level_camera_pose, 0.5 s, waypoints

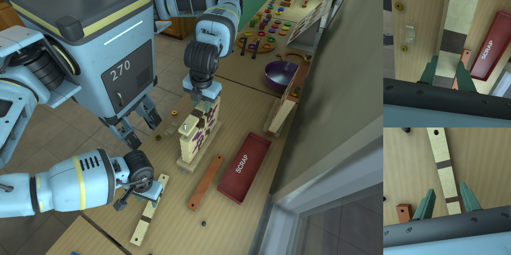R -169 648 148, -7 98 -19, -95 0 32, 48. L 28 465 426, 4 100 9, 86 1 -52, 35. Base. Camera 733, -2 81 58, 100 2 0
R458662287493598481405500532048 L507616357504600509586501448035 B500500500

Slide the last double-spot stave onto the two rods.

R458674287 L507626357504600509586501448000
